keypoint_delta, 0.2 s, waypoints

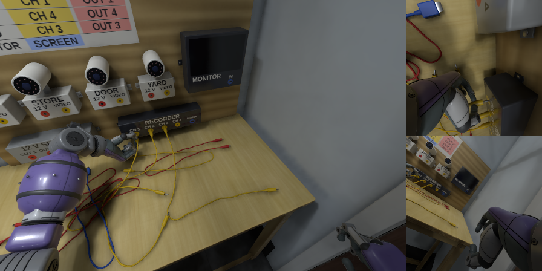R 300 433 110, -5 82 57, -7 -57 82, 18, tips 17 24 106, 17 70 108, 6 43 75, -10 40 66. L -243 448 465, 70 9 71, 8 -100 6, 1, tips 16 -33 107, 20 -54 108, 7 -45 63, -10 -43 56. Base. Head 0 43. Camera 514, 0 68 74, 100 0 0

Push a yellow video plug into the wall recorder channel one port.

R500500500t500499499i499500500m500501500r500499500 L499499504500504500500496500t501495496i500510494m500500500r500500500 B500500500
